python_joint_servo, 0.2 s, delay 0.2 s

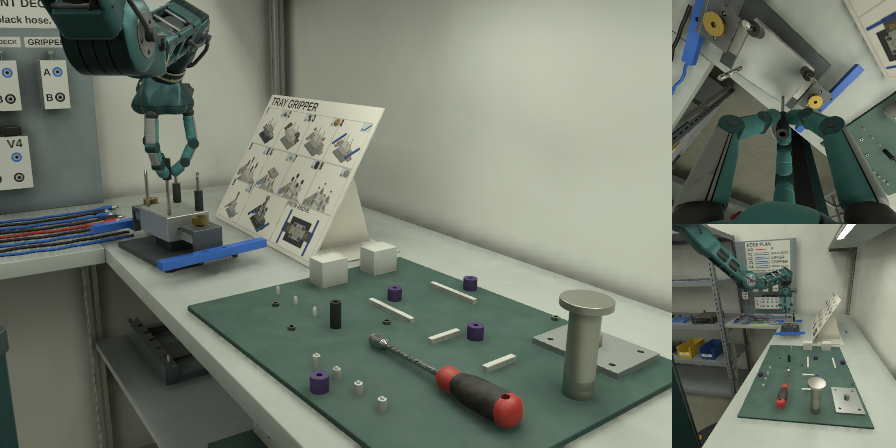R joints -6 39 63 32 -78 127, 619 118 168, 0 0 -100, -51 -86 0, 9, tips 0 -14 152, 10 6 152, -11 7 152. Torso joints 845. Base. Camera -393 -400 361, 94 21 -26, 22 -98 0
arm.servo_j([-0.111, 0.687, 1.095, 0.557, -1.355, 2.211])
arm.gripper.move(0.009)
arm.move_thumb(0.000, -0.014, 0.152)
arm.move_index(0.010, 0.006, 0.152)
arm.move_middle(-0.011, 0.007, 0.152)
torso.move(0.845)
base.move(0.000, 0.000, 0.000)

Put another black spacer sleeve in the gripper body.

arm.servo_j([-0.111, 0.681, 1.064, 0.562, -1.323, 2.191])
arm.gripper.move(0.000)
arm.move_thumb(0.000, -0.006, 0.149)
arm.move_index(-0.001, 0.002, 0.146)
arm.move_middle(0.001, 0.001, 0.145)
base.move(0.000, 0.000, -0.001)
